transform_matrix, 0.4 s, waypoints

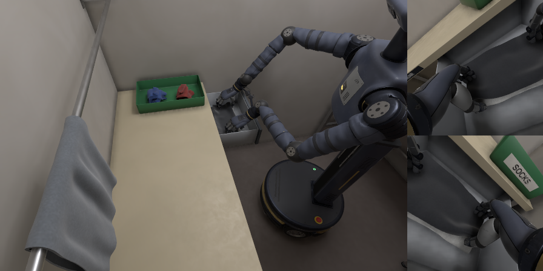R 636 -212 702, 5 1 -100, 89 45 5, 70, tips 15 4 125, 21 89 126, 4 88 126, -14 88 123, -27 91 109. L 548 -36 701, 9 -7 -99, -90 -44 -5, 71, tips 15 -3 124, 21 -89 126, 4 -90 125, -13 -88 122, -30 -88 110. Base. Camera 507 830 1636, 17 -63 -76, -97 -26 0
right matrix: -0.448 0.893 0.048 0.636 0.894 0.448 0.011 -0.212 -0.012 0.048 -0.999 0.702; gripper: 0.070; thumb: 0.015 0.004 0.125; index: 0.021 0.089 0.126; middle: 0.004 0.088 0.126; ring: -0.014 0.088 0.123; little: -0.027 0.091 0.109
left matrix: 0.435 -0.896 0.090 0.548 -0.894 -0.441 -0.075 -0.036 0.107 -0.048 -0.993 0.701; gripper: 0.071; thumb: 0.015 -0.003 0.124; index: 0.021 -0.089 0.126; middle: 0.004 -0.090 0.125; ring: -0.013 -0.088 0.122; little: -0.030 -0.088 0.110
base: 0.000 0.000 0.000

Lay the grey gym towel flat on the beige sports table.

right matrix: -0.448 0.893 0.039 0.635 0.894 0.448 0.002 -0.213 -0.016 0.036 -0.999 0.703; gripper: 0.073; thumb: 0.015 0.003 0.125; index: 0.021 0.091 0.126; middle: 0.004 0.091 0.125; ring: -0.012 0.091 0.122; little: -0.028 0.093 0.108
left matrix: 0.436 -0.896 0.081 0.546 -0.894 -0.441 -0.074 -0.036 0.102 -0.040 -0.994 0.703; gripper: 0.074; thumb: 0.015 -0.002 0.124; index: 0.021 -0.091 0.126; middle: 0.004 -0.092 0.125; ring: -0.013 -0.092 0.122; little: -0.027 -0.093 0.108
